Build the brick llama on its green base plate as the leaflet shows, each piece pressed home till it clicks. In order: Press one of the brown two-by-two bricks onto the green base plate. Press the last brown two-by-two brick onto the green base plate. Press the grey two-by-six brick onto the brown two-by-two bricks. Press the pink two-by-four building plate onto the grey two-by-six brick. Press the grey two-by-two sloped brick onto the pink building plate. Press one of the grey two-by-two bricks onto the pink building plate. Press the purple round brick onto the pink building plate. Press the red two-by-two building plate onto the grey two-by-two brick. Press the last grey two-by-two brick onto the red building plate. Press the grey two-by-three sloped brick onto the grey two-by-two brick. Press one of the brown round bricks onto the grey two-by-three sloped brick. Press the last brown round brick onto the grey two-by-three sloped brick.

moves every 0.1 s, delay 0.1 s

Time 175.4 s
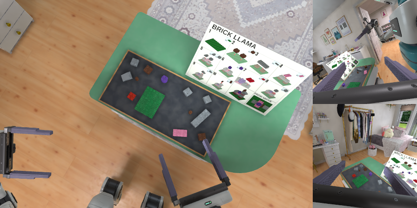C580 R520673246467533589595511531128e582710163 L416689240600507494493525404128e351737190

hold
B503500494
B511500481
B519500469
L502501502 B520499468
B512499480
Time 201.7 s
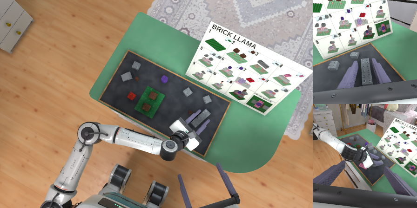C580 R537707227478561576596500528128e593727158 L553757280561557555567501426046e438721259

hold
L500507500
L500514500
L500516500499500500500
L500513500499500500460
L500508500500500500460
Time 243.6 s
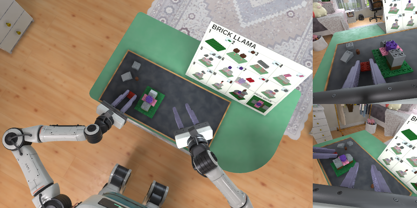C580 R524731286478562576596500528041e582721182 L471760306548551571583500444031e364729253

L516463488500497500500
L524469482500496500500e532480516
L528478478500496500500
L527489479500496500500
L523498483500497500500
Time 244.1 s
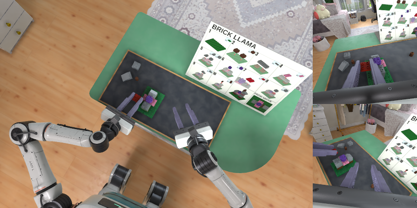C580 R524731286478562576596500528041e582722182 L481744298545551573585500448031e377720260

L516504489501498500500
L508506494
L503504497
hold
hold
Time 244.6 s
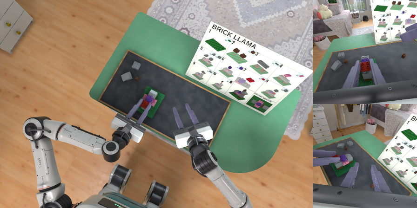C580 R524731286478562576596500528041e582722182 L489745293542551575587500451031e389719263

L500504500499500500500
L500507501
L500507501
L500506500
L500505500
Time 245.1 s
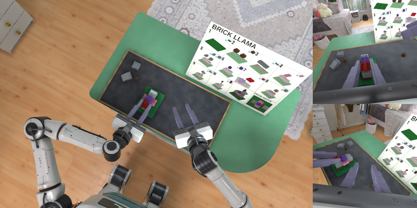C580 R524731286478562576596500528041e582722182 L489747293542551575587500451031e389720263

L500505500
L500505500
L500508500498500501500
R500501500 L500510500497500502500
L499510500
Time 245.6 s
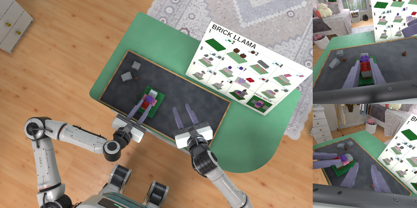C580 R524730286478562576596500528041e582722182 L489749293542552575587500451031e389721264

hold
hold
L500505500498500501500
L500501500499500500510e500495499
L500500500500500500500e501495499
Le500499500
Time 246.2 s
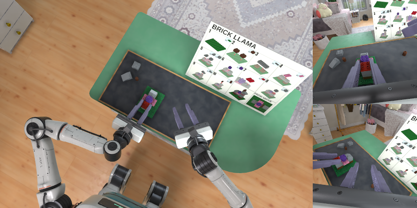C580 R524731286478562576596500528041e582722182 L489749293542551575587500451031e389720263

hold
hold
R500500500
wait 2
L499495502
L498490506
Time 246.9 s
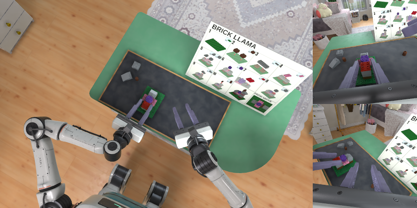C580 R524731286478562576596500528041e582722182 L489749293542551575587500451041e388720264

L496487517
L493487530500499500505
L489492542500498500500
L487498550500498500500
L487504553
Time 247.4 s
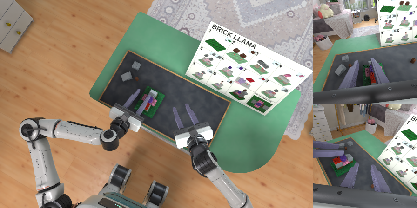C580 R524731286478562576596500528041e582722182 L486743306541552575588500452041e384720262

L487508553500499500500e492505498
L487513552500498500500
L487516550
L489520543501499500500
L492520533501499500500
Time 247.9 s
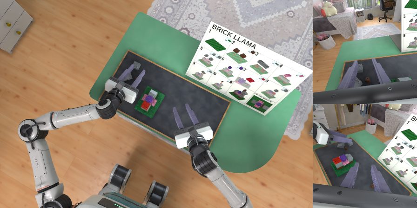C580 R524731286478562576596500528041e582721182 L479748335539552576589500455046e382724262

L496518519
L498514508
L499507503
L500502501
hold
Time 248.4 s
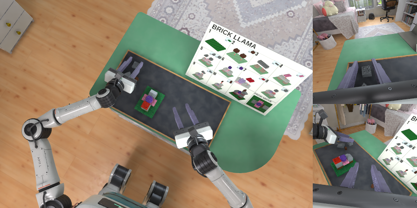C580 R524731286478562576596500528041e582722182 L476756345538552577590500455046e382728262

hold
L501507500
L501514500
L500516500
L499513499500499500460
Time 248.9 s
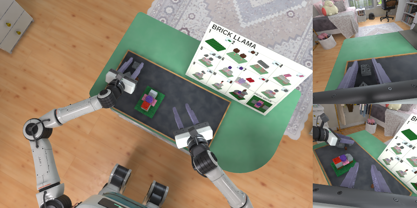C580 R524731286478562576596500528041e582722182 L477760345538552577590500455046e383729262

L499509500500499500460e499500500
L500505500500500500460
L501501500500500500467
hold
hold
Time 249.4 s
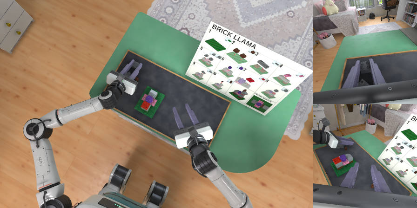C580 R524731286478562576596500528041e582722182 L477763345537552577590500456030e382730262

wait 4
L500496500
L500489499
L501478495
L503472489
L506468478500501500500
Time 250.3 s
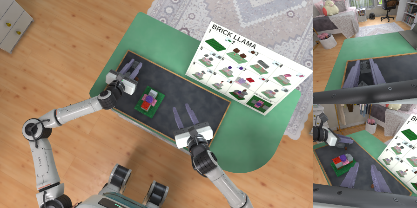C580 R524731286478562576596500528041e582722182 L477757343537552577590500456030e382728262

L509469468
L510473461500501500500
L512479456e500487499
L512485454499502500500e501487499
L513489452e504488500
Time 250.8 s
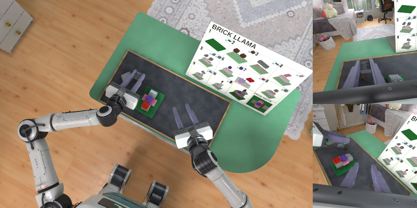C580 R524731286478562576596500528041e582722182 L482742323539551576589500454030e382722262

L513493452500502500500
L512497453
L510501459
L509504467499501500500
L506506479
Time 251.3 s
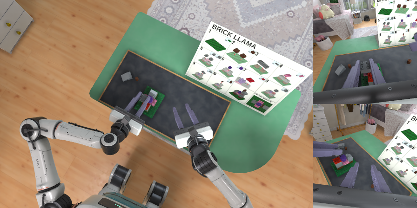C580 R524731286478562576596500528041e582722182 L488740298541551575588500452030e387717263

L503506490
L502505496
hold
hold
hold
L500503500500501501500
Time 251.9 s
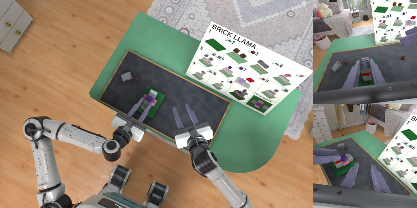C580 R524731286478562576596500528041e582722182 L489742293542552575587500451030e389717263

L500506500
L500507500
L500506500
L500506501
L500508500499500500500
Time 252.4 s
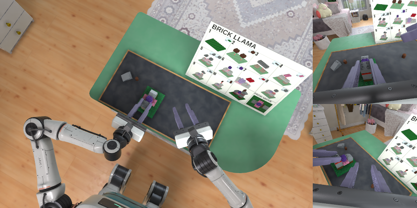C580 R524731286478562576596500528041e582722182 L489745294542552575587500451030e389719263

L499510500498500501500
L499510501498500502500
L499509500
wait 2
L500505500499500501500
L500501500500500500511
hold
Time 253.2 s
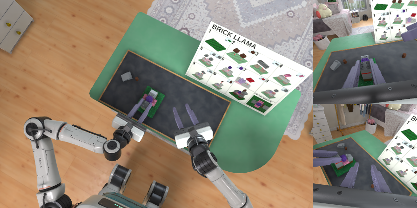C580 R524731286478562576596500528041e582722182 L489746294542552575587500451030e389720263

hold
hold
L500500500
hold
L500499500
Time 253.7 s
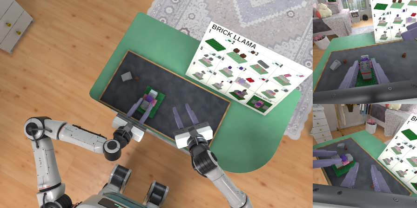C580 R524731286478562576596500528041e582722182 L489746294542552575587500451041e389720264

hold
hold
L500495501e498494499
L499489502500501500500
L495484508500505500500
L490482516499509500505
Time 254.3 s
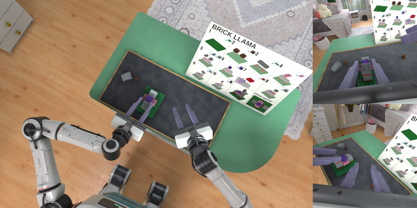C580 R524731286478562576596500528041e582722182 L489743294543552574586500449041e388718263

L486487524498513501500
L484495528498517501500
L481503530499518501500
L481507531500518501500
L481511531499518501500
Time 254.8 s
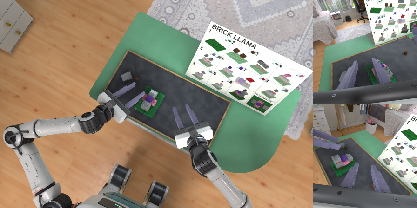C580 R524731286478562576596500528041e582722182 L480739309561555557569500427046e370721256

L481514531499518501500
L481518531500518501500
L482522529500518501500
L485524524500515501500
L489524519501512501500
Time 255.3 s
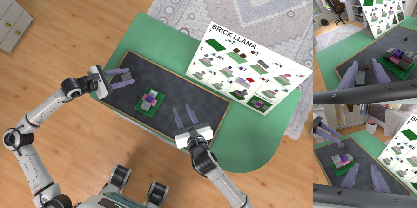C580 R524731286478562576596500528041e582722182 L470749326575556533541499409046e365729254

L494519511501507501500
L497513504500503501500
L499506501
hold
hold
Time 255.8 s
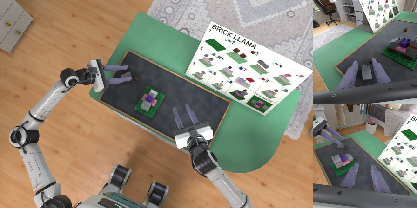C580 R524731286478562576596500528041e582722182 L468757330578557526532500405046e368733256

hold
L500508500
L500517500
L500518500
L500513500500500500460
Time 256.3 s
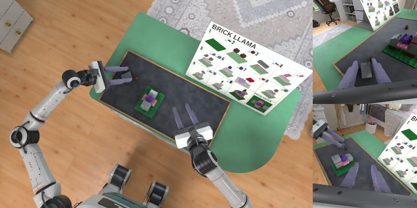C580 R524731286478562576596500528041e582722182 L468761330578557526532500405046e368734256

L500508500500500500460
L500505500500500500460
hold
L500500500500500500460
L500500500
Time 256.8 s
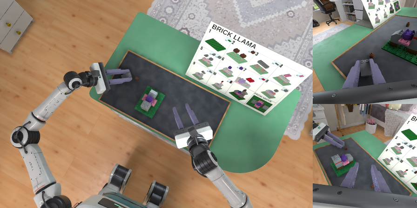C580 R524731286478562576596500528041e582722182 L468765330578557526532500405031e367736255

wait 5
L500494500
L501487499e499490500
L503477496500498500500e498488499
L505468492500495500500e495485498
L510464483500490501500e492481495
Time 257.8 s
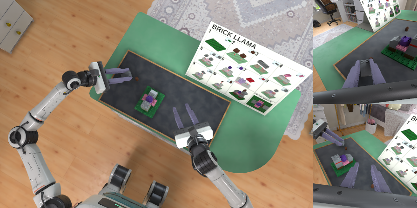C580 R524730286478562576596500528041e582722182 L469757329577557528535500406031e367733255

L515464475500486500500
L518469469500483500500
L519477467499482500500
L520483467499481500500
L520487468499481500500
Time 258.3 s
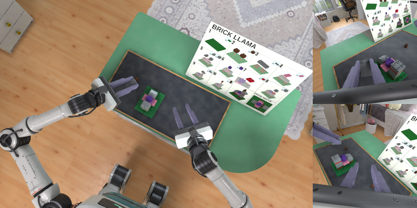C580 R524731286478562576596500528041e582721182 L477741313565558549560501420031e365722254

L519490468500481499500
L518494469500482499500
L516498472500483499500
L514501477499486500500
L510504484499491500500
